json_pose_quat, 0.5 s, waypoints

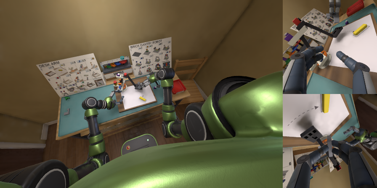R 510 -171 155, 18 76 -62, -70 55 46, 6, tips 0 -11 145, 12 12 147, -12 11 146. L 498 10 116, 53 -79 -29, -70 -22 -68, 33, tips 0 26 145, 12 -25 146, -12 -24 146. Base. Camera 95 -22 771, 47 -16 -87, -33 -94 0
{"right": {"position": [0.510, -0.171, 0.155], "rotation": [0.240, -0.309, 0.847, 0.361], "gripper": 0.006, "thumb": [0.000, -0.011, 0.145], "index": [0.012, 0.012, 0.147], "middle": [-0.012, 0.011, 0.146]}, "left": {"position": [0.498, 0.010, 0.116], "rotation": [0.056, 0.507, -0.623, 0.593], "gripper": 0.033, "thumb": [0.000, 0.026, 0.145], "index": [0.012, -0.025, 0.146], "middle": [-0.012, -0.024, 0.146]}, "base": [0.000, 0.000, 0.000]}

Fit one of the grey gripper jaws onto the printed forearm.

{"right": {"position": [0.538, -0.201, 0.136], "rotation": [0.084, -0.495, 0.860, 0.096], "gripper": 0.000, "thumb": [0.000, 0.002, 0.138], "index": [0.012, -0.002, 0.141], "middle": [-0.012, -0.001, 0.141]}, "left": {"position": [0.515, 0.129, 0.100], "rotation": [-0.216, 0.823, -0.396, 0.347], "gripper": 0.044, "thumb": [0.000, 0.032, 0.145], "index": [0.012, -0.031, 0.147], "middle": [-0.012, -0.031, 0.146]}}
